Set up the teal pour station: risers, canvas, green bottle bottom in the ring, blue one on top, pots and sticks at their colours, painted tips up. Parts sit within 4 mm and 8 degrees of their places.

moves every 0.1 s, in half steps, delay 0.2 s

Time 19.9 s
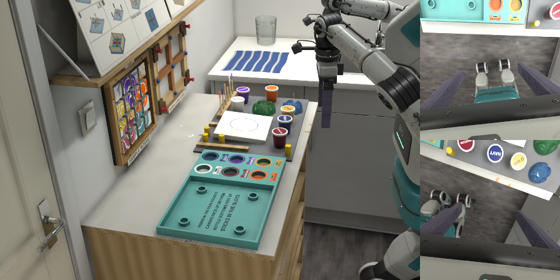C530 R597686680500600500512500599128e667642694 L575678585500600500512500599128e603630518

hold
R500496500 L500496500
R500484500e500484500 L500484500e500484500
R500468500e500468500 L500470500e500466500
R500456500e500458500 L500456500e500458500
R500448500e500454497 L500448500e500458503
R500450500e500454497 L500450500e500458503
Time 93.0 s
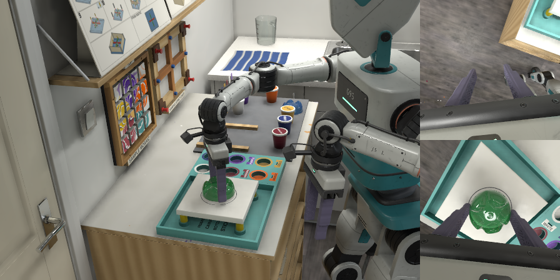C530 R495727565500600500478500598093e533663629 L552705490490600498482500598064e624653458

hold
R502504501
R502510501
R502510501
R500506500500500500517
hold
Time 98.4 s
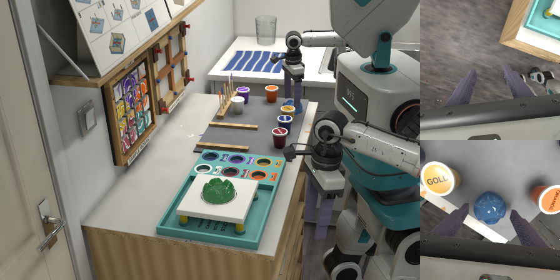C530 R573737732500600500478500598097e647668719 L552705490490599498482500598064e624653458

R500516500500498500497
R500506500
R500502500500500500500
R500500500500500500497
R500500500500500500497
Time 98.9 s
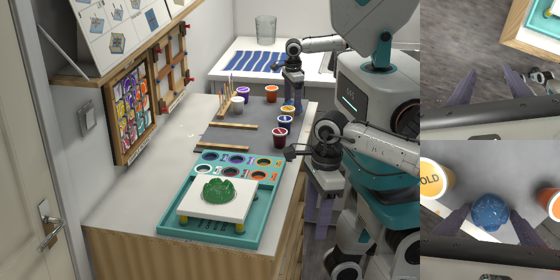C530 R573743732500600500477500597094e647669720 L552705490490600498482500598064e624653458

hold
R500500500500500500497
hold
R500500500500500500497
hold
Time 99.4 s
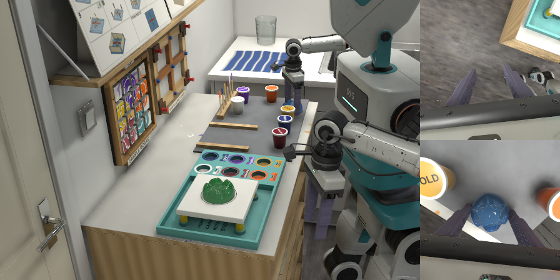C530 R573743732500600500477500597088e647669720 L552705490490600498482500598064e624653458

R500500500500500500497
hold
R498496499500500500497
R498476496500500500497
R497452493
R493428483500500500497e498492503
R484412464e486496510
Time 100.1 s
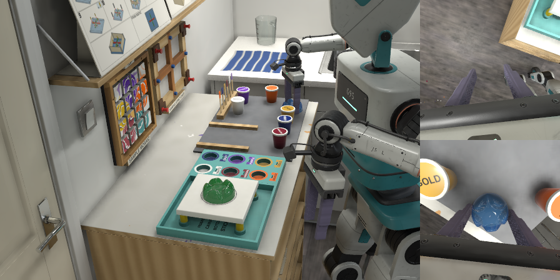C530 R573742732500600500477500597083e647668720 L552705490490600498482500598064e624653458

R468426434500500500497
R457452408
R451476392498500499497
R446490386e414498532
R444496385e398500531
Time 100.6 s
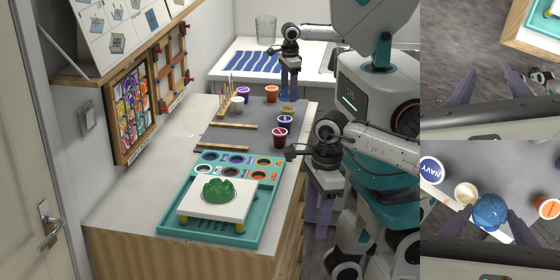C530 R566723718500600501477499597081e641666723 L552705490490599498482500598064e624653458

R446496386500500500497e386500527
R447496384e372500518
R445494383497500500500
R445496383
R446496386
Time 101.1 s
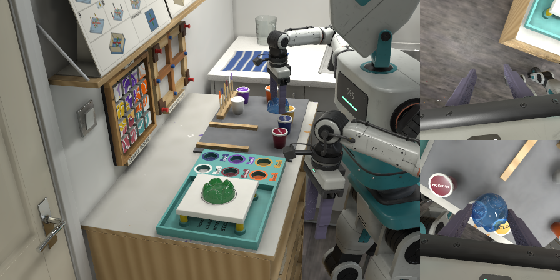C530 R552720687500600501478499597081e611665730 L552705490490599498482500598064e624653458

R446496386
R446494386
R447494384499500502497e370500428 Le500500500
R447494384e384496418
R444494385e397494410
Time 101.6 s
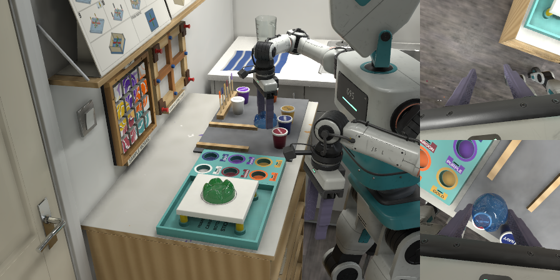C530 R537719656501600501478500597080e570667721 L552705490490599498482500598064e624653458

R444496385
R446496386
R446494386
R446494386
R446496386
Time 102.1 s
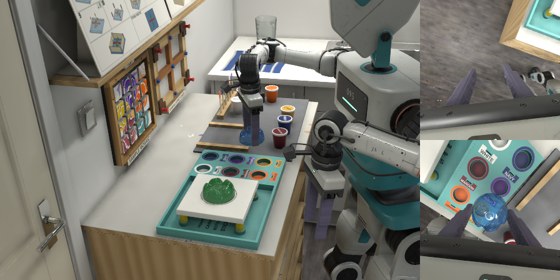C530 R522718624501600501478499597080e542666694 L552705490490599498482500598064e624653458

R444496385
R444494385e477484383
R443494386e489480384
R443494389
R449496398
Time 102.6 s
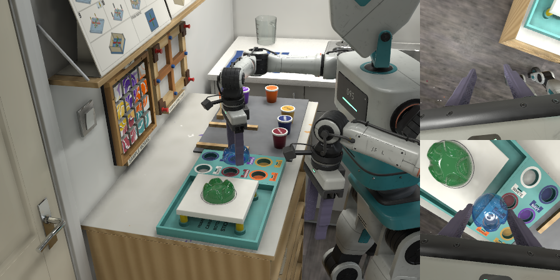C530 R508716592501600501478499598080e530663662 L552705490490599498482500598064e624653458

R456500413
R467508440
R477514464
R484512484
R493506493
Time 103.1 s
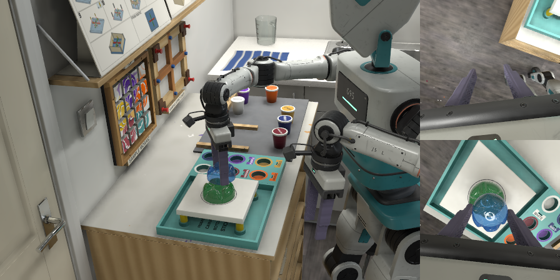C530 R497716567501600501478499597080e533660631 L552705490490600498482500598064e624653458

R497502498
hold
hold
hold
hold
R499506502
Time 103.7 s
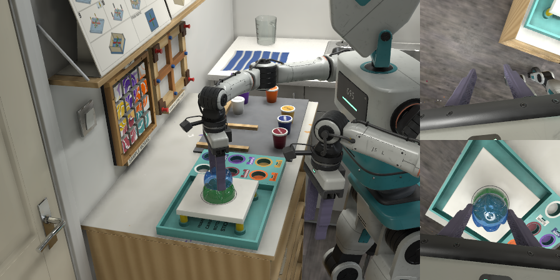C530 R495718565500600500478500597080e534661628 L552705490490600498482500598064e624653458

R498512503
R499512502
R500508500
R500504500
R500502500498500499518
R500502500
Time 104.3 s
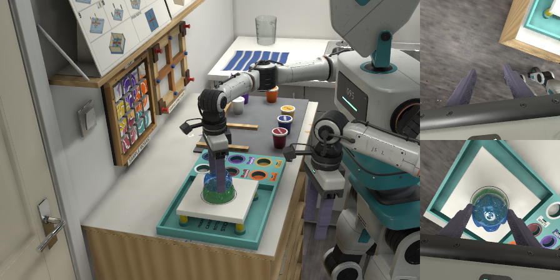C530 R495720565500600500478500597080e534662629 L552705490490600498482500598064e624653458

R500502500500500500500
hold
hold
hold
hold
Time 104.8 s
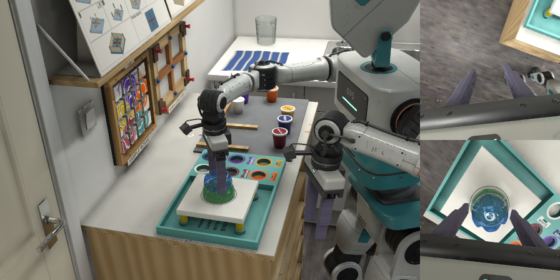C530 R495721565500600500478500597098e534663629 L552705490490600498482500598064e624653458

hold
hold
hold
hold
R500480500
